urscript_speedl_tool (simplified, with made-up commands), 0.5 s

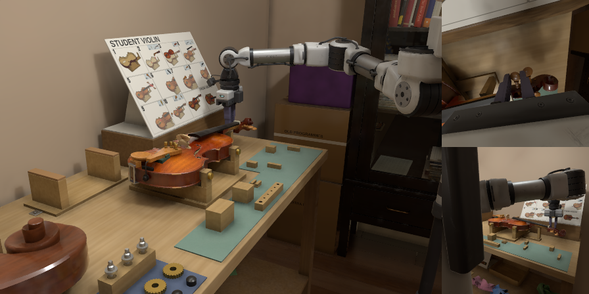R 32 377 1357, 2 100 4, 47 -4 88, 19. Base. Camera 464, 0 33 95, 100 0 0

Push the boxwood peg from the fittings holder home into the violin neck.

speedl(in_tool([0.001, -0.001, 0.002, -0.15, -0.01, 0.00]), a=5)
rq_move(175)
set_base([0.000, 0.000, 0.000])
